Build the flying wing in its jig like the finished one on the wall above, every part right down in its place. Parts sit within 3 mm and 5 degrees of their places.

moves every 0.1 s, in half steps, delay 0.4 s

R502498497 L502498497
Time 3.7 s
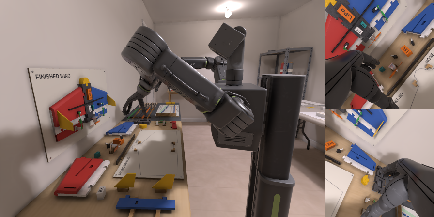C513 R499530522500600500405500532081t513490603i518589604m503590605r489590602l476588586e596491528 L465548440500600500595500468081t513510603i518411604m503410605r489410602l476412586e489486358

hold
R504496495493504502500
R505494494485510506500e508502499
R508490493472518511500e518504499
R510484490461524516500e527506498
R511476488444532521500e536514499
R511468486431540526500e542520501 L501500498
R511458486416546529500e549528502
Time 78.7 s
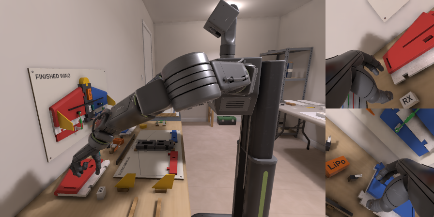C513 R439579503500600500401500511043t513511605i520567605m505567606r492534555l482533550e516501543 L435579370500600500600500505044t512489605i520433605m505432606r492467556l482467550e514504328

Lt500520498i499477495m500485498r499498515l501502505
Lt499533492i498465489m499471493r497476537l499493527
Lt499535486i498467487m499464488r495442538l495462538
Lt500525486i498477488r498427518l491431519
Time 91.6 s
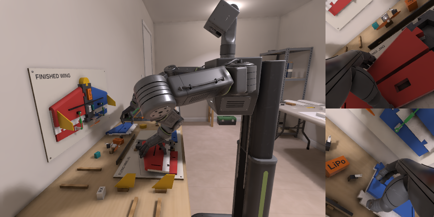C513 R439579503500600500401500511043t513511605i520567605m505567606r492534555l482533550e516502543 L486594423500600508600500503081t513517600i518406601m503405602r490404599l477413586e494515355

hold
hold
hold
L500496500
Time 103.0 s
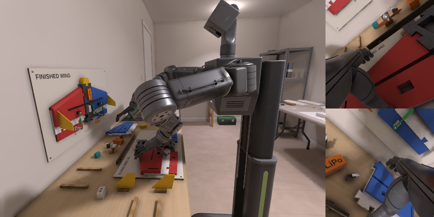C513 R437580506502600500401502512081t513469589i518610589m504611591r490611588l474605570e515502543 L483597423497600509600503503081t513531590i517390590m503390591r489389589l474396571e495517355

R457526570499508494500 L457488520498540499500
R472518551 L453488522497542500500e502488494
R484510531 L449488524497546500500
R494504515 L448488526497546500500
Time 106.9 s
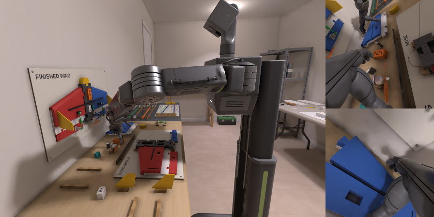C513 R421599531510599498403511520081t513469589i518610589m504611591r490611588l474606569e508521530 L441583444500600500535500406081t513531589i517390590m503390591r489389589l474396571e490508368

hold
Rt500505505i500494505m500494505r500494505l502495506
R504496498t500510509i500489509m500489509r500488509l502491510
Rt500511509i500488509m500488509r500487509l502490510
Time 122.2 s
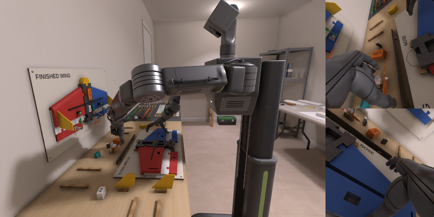C513 R488595493496600491402498519081t513469590i518609590m503610591r489610588l475603572e533517556 L443583443497600499534500406041t513498605i513425606m505463563r492466556l482467550e490507367

R453466570510488497500 L496508505496532532500t500499500i500501500m500500499r500500499l500501500e502520491
R460470560510490497500e524486511 L455510524497532528500t501500500l500501500e490532523
R471476546507492498500 L417508540498532523500t500495500i500505500l500499500e486564542
R482486527 L401506548501528516500t500500499i500500499m500500501r500500501l500499500
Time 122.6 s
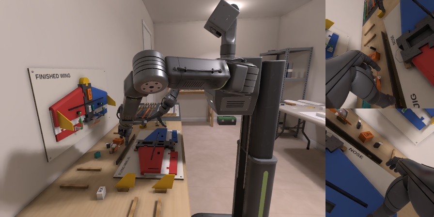C513 R483588501498600495401499514081t513469590i518609590m503610591r489610588l475603572e538511560 L451584439480598496522501403038t512495605i513426606m505463563r492466556l482467550e491499363

R492492514 L404504545501522508500t500497500i500504500
L424504535502516504500t500503500i500497500
L445502524503510502500
L469500514503506502500t500502500
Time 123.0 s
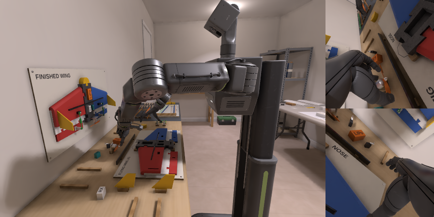C513 R477583510500600499400500508081t513469590i518609590m503610591r489610588l475603572e544508563 L443585443465594499504501400032t513491605i512430606m505463562r492466555l482467549e491504364

L485498506
hold
hold
L501498498500500500500
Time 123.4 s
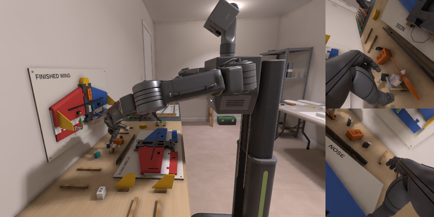C513 R476583512500600500400500508081t513469590i518609590m503610591r489610588l475603572e544507563 L430586450463593503495502400034t513493605i512429606m505463562r492466556l482467550e490518373

hold
hold
hold
L504506498498502503500t500496500i500503500
L502516497496504505500t500495500i500504500
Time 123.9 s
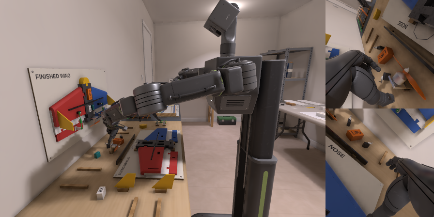C513 R476583512500600500400500508081t513469590i518609590m503610591r489610588l475603572e544507563 L428586450463593504494502400035t513493605i512428606m505463562r492466556l482467550e490520375

L501526498495504504500
L501532498495504504500t500496500i500504500
L501532498t500496500i500505500
L504526498i500505500
L504516498t500496500i500506500
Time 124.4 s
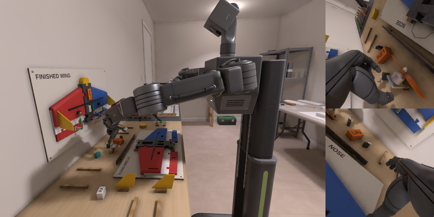C513 R476583512500600500400500508081t513469590i518609590m503610591r489610588l475603572e544507563 L428587450462592503492501400030t513490605i512431606m505463562r492466556l482467550e490520375

Lt500496500i500506500
Lt500496500i500506500
L502500497t500496500i500506500
Lt500495500i500506500
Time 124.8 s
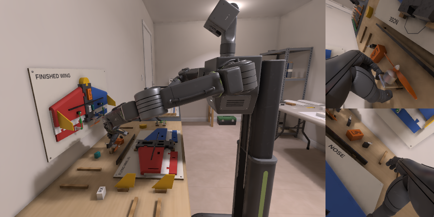C513 R476583512500600500400500508081t513469590i518609590m503610591r489610588l475603572e544507563 L428593450461592502491499400024t513486605i513436606m505463562r492466556l482467550e490524377

Lt500499500i500503500
Lt500493498i501509497m500500499r500500499
Lt501486496i502515495m500500497r500500497l500500498
Lt501481495i503519494
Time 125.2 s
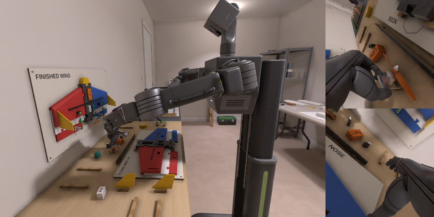C513 R476583512500600500400500508081t513469590i518609590m503610591r489610588l475603572e544507563 L428593450460592502491498400017t513482605i513442606m505463562r492466556l482467550e490524378

L503496500i503517494m500500497l501500498
L504482498t501481495i503518494m500500497r500500498l501500498
L504466498r500500498
L507440498m500500497r500500498l500500498
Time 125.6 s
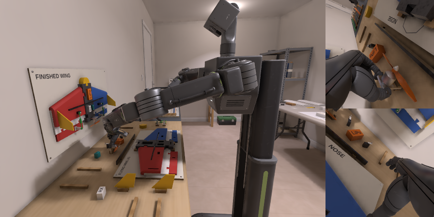C513 R476583512500600500400500508081t513469590i518609590m503610591r489610588l475603572e544507563 L428593450461592502491498400015t513482604i512444605m505463561r492466554l482467549e490525378

L514422498e492444477
L537416500503500500500t502481495m500500497r500500498l500500498e495430464
L566424502504500498500e499426454
L595446504505500496500e503422452
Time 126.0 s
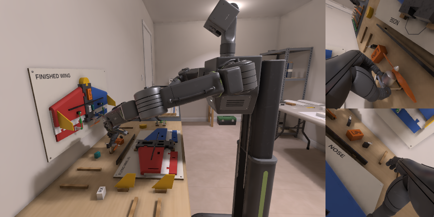C513 R476583512500600500400500508081t513469590i518609590m503610591r489610588l475603572e544507563 L428590450460592502491498400015t513481604i513444605m505463557r492466551l483467546e490523377

L615466504505500496500m500499498r500499498l500499499e506424462
L626484505505500496500
L632494507506502495500
L637504508505502494500
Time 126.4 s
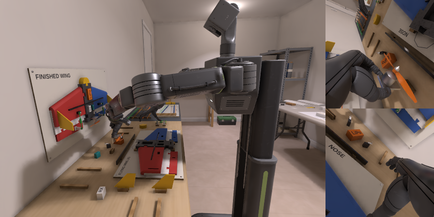C513 R476583512500600499400500508081t513469590i518609590m503610591r489610588l475603572e544507563 L434578451460592503491500400015t513481604i513444605m505463554r492466549l482467545e489512371

L640506507505502494500
L640506507506500495500i503517494r499499499l500499499
L635504506
L622502507507500498500
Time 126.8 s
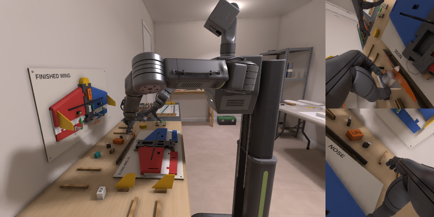C513 R476583512500600500400500508081t513469590i518609590m503610591r489610588l475603572e544507563 L454575452462592506491503400015t513481604i513444605m505462553r492466548l482466544e490500365

L610502507
L596504505505500496500
L589504504
L585506504504500498500
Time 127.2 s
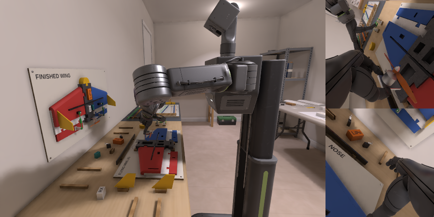C513 R476583512500600500400500508081t513469590i518609590m503610591r489610588l475603572e544507563 L477576453464593508491505401015t513481604i513444605m505462553r491465547l482465543e493508358

L582510504504500498500
L579516504504500498500e507546508
L575520504504500498500
L558526503
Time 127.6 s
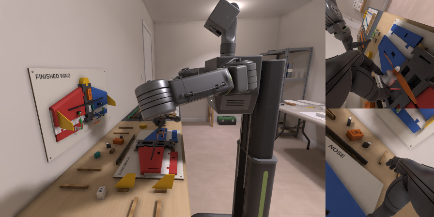C513 R476583512500600500400500508081t513469590i518609590m503610591r489610588l475603572e544507563 L493577455465593511491508401015t513481604i513444605m505462553r491465547l482465543e495517356

L537526500
L518520499
hold
L504504498
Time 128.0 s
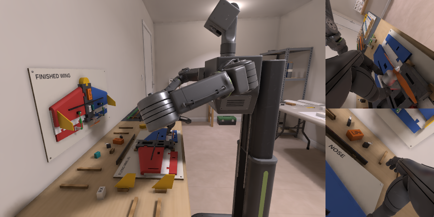C513 R476583512500600500400500508081t513469590i518609590m503610591r489610588l475603572e544507563 L505579456466593512492510401015t513481604i513444605m505462553r491465547l482465543e496525357

hold
hold
Lt503481495r500499500
hold
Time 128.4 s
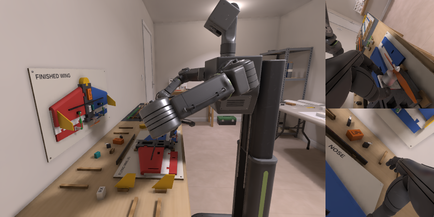C513 R476583512500600500400500508081t513469590i518609590m503610591r489610588l475603572e544507563 L508583456466593513492511401015t513481604i513444605m505462553r491465547l482465543e497530357

hold
L500500497
hold
hold
hold
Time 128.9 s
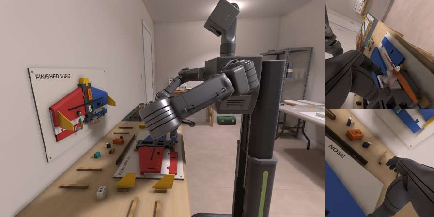C513 R476583512500600500400500508081t513469590i518609590m503610591r489610588l475603572e544507563 L509583456466593513492511401016t514481604i513444605m505462553r491464547l482465543e497530357

L500500500500500497500
L497502500498500493500
L496504502496500492500
L497506500496500492500
L497508500
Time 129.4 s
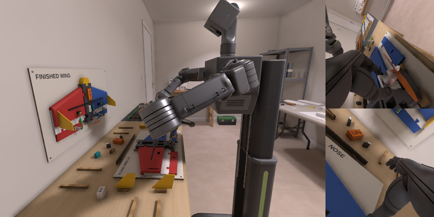C513 R476583512500600500400500508081t513469590i518609590m503610591r489610588l475603572e544507563 L508583456466593513492511401016t514482604i513444605m505462553r491464547l482465543e498530357

L500508500
L501508498
L502506497
L502506494
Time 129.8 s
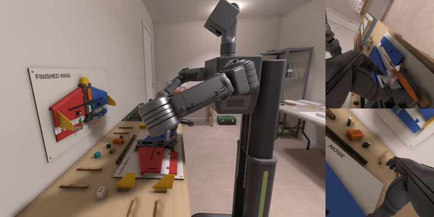C513 R476583512500600500400500508081t513469590i518609590m503610591r489610588l475603572e544507563 L508584456470595511492509401016t514482604i513444605m505462553r491464547l482465543e497529358

hold
L501504498493500500500
L503504502486500502500
L502506507482500501500
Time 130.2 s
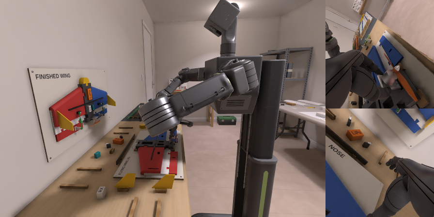C513 R476583512500600500400500508081t513469590i518609590m503610591r489610588l475603572e544507563 L507585456471595511492509401015t514481604i513444605m505462553r491464547l482465543e497529358

L502508507482500501500
L501510506486500502500
L500514503
L502516501
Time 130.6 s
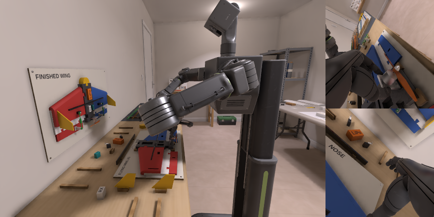C513 R476583512500600500400500508081t513469590i518609590m503610591r489610588l475603572e544507563 L507586456471595508492506400015t514481604i513444605m505462553r491464547l482465543e496529360

L501518498
L501514498
hold
hold
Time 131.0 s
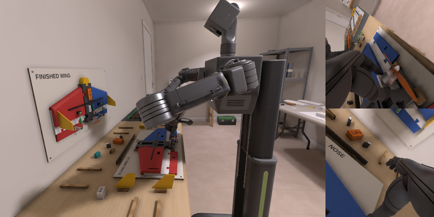C513 R476583512500600500400500508081t513469590i518609590m503610591r489610588l475603572e544507563 L508586457470595500492497400015t514481604i513444605m505462553r491464547l482465543e494527365

hold
L500496497
L500488497
L500480497
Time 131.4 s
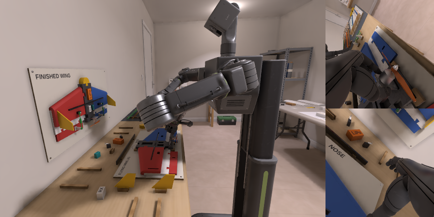C513 R476583512500600500400500508081t513469590i518609590m503610591r489610588l475603572e544507563 L508589457470595499492497400015t514481604i513444605m505462553r491464547l482465543e494528366

L501478498
L504482498
L504490498
hold
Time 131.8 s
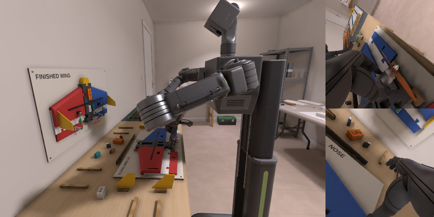C513 R476583512500600500400500508081t513469590i518609590m503610591r489610588l475603572e544507563 L508588457470595499492497400015t514481604i513444605m505462553r491464547l482465543e494528366

hold
hold
L501498498502500497500
L501498496505500494500
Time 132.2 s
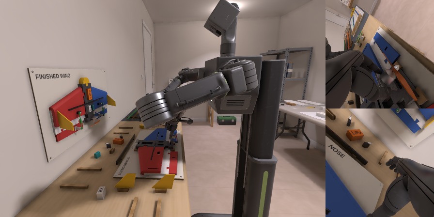C513 R476583512500600500400500508081t513469590i518609590m503610591r489610588l475603572e544507563 L508585457470595499492497400015t514481604i513444605m505462553r491464547l482465543e493527366

L501498496506500492500
L501498496508502493500
L501498496508502493500e502492487
L501498496508502493500
L501498496507500490500
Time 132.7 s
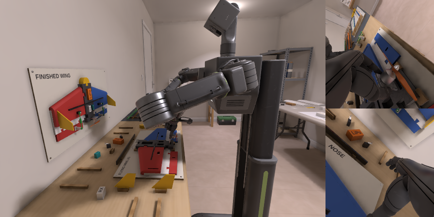C513 R476583512500600500400500508081t513469590i518609590m503610591r489610588l475603572e544507563 L507585457472596501492498400015t514481604i513444605m505462553r491464547l482465543e493526365

L501498496507500490500
L501498496507502490500
L501498496506502492500
L501498496508502493500
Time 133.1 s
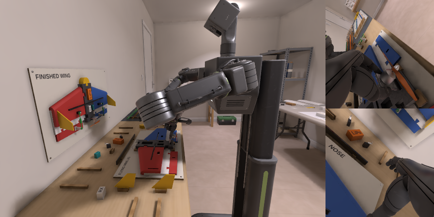C513 R476583512500600500400500508081t513469590i518609590m503610591r489610588l475603572e544507563 L508585457476597505491503400015t514481604i513444605m505462553r491464547l482465543e494526362

L501498496508502493500
L501498496506500492500
L501498496506500492500
hold
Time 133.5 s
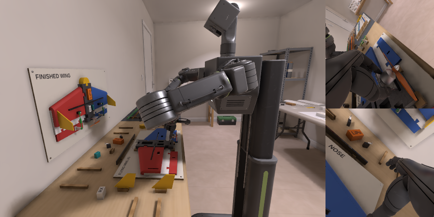C513 R476583512500600500400500508081t513469590i518609590m503610591r489610588l475603572e544507563 L508585457481598509490507401015t514481604i513444605m505462553r491464547l482465543e495525360

Lt500481495i502517495
hold
hold
L501500498
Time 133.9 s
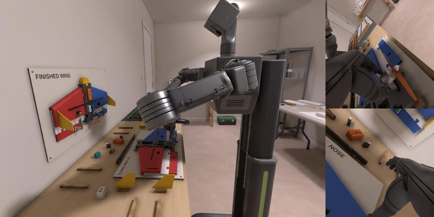C513 R476583512500600500400500508081t513469590i518609590m503610591r489610588l475603572e544507563 L507585456485598512491511401015t514481604i513444605m505462553r491464547l482465543e495525358

L501504498497500500500
L501508498
L503510500
L503510500
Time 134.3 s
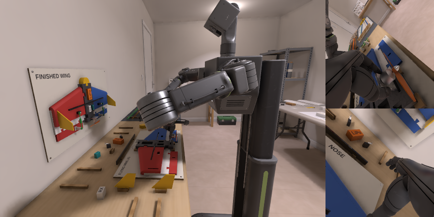C513 R476583512500600500400500508081t513469590i518609590m503610591r489610588l475603572e544507563 L507585456486598513491512401015t513481604i513444605m505462553r491464547l482465543e496525357

L502508497
hold
L502502494
L501502496497500500500
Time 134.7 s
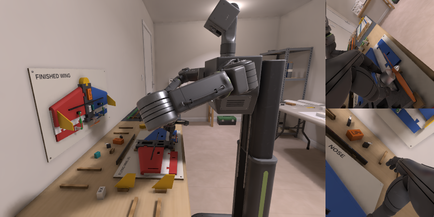C513 R476583512500600500400500508081t513469590i518609590m503610591r489610588l475603572e544507563 L507586456486598512490510401015t513481604i513444605m505462553r491464547l482465543e496525358

L503502500489500502500
L502504504483500502500
L504504508480500503500
L502506507483500502500
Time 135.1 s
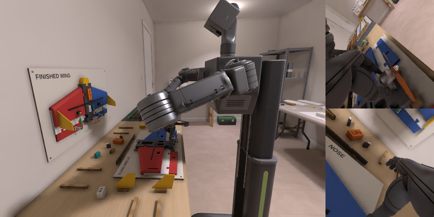C513 R476583512500600500400500508081t513469590i518609590m503610591r489610588l475603572e544507563 L507587456486598512490510401015t513481604i513444605m505462553r491464547l482465543e496526358

L502508504
L502510501
L501512498
L501512498
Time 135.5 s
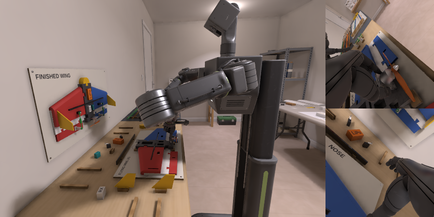C513 R476583512500600500400500508081t513469590i518609590m503610591r489610588l475603572e544507563 L508588457485599503490501400015t513480604i513443606m505462553r491464547l482465543e494524362

hold
hold
hold
L504500498
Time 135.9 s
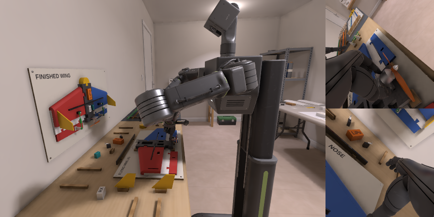C513 R476583512500600500400500508081t513469590i518609590m503610591r489610588l475603572e544507563 L507590457484599500490498400015t513480604i513443606m505462553r491464547l482465543e493524365

hold
Lt502485496i502516495
L501500498t501494499i501507499
Lt500501500i500499500
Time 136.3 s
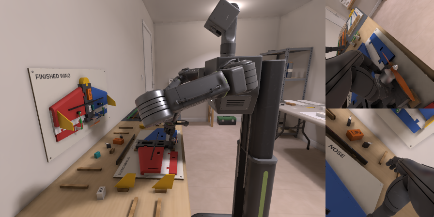C513 R476583512500600500400500508081t513469590i518609590m503610591r489610588l475603572e544507563 L507591457484599500490498400015t513480604i513443606m505462553r491464547l482465543e493525365

L501502498
Lt499502500i500498500
Lt500502500i500498500
Lt500504500i500495500
